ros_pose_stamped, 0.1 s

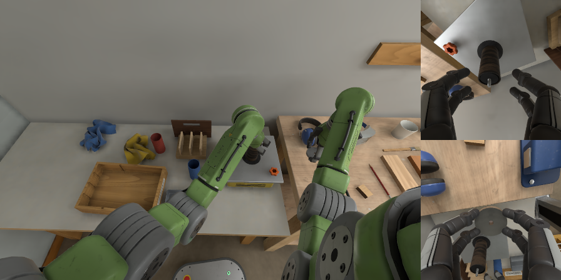R 453 -457 169, 0 0 -100, -96 29 0, 37, tips 19 -26 146, 18 27 146, -18 27 146, -18 -27 146. L 541 -237 151, 32 -29 -90, 69 73 0, 72, tips 18 44 147, 18 -44 147, -18 -44 147, -18 44 147. Base. Camera 108 -13 788, 59 -7 -80, -13 -99 0
right_pose: {position: {x: 0.4527, y: -0.4568, z: 0.1692}, orientation: {x: 0.594, y: -0.805, z: 0.000, w: 0.002}}
right_gripper: {position: 0.0373}
right_thumb: {thumb_x: 0.0193, thumb_y: -0.0261, thumb_z: 0.1456}
right_index: {index_x: 0.0184, index_y: 0.0272, index_z: 0.1457}
right_middle: {middle_x: -0.0184, middle_y: 0.0274, middle_z: 0.1456}
right_ring: {ring_x: -0.0184, ring_y: -0.0273, ring_z: 0.1458}
left_pose: {position: {x: 0.5409, y: -0.2373, z: 0.1508}, orientation: {x: 0.360, y: 0.906, z: -0.081, w: 0.207}}
left_gripper: {position: 0.0716}
left_thumb: {thumb_x: 0.0184, thumb_y: 0.0437, thumb_z: 0.1469}
left_index: {index_x: 0.0184, index_y: -0.0439, index_z: 0.1466}
left_middle: {middle_x: -0.0184, middle_y: -0.0439, middle_z: 0.1466}
left_ring: {ring_x: -0.0184, ring_y: 0.0439, ring_z: 0.1466}
base: {forward: 0.0000, left: 0.0000, turn_left: 0.000}

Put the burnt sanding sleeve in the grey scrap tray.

right_pose: {position: {x: 0.4528, y: -0.4569, z: 0.1697}, orientation: {x: 0.594, y: -0.805, z: 0.000, w: 0.002}}
right_gripper: {position: 0.0227}
right_thumb: {thumb_x: 0.0183, thumb_y: -0.0026, thumb_z: 0.1365}
right_index: {index_x: 0.0184, index_y: -0.0067, index_z: 0.1315}
right_middle: {middle_x: -0.0184, middle_y: -0.0069, middle_z: 0.1320}
right_ring: {ring_x: -0.0184, ring_y: 0.0074, ring_z: 0.1319}
left_pose: {position: {x: 0.5533, y: -0.2543, z: 0.1248}, orientation: {x: 0.363, y: 0.904, z: -0.084, w: 0.211}}
left_thumb: {thumb_x: 0.0184, thumb_y: 0.0435, thumb_z: 0.1469}
left_index: {index_x: 0.0184, index_y: -0.0448, index_z: 0.1468}
left_middle: {middle_x: -0.0184, middle_y: -0.0448, middle_z: 0.1468}
left_ring: {ring_x: -0.0184, ring_y: 0.0438, ring_z: 0.1467}
base: {forward: 0.0001, left: 0.0000, turn_left: 0.000}
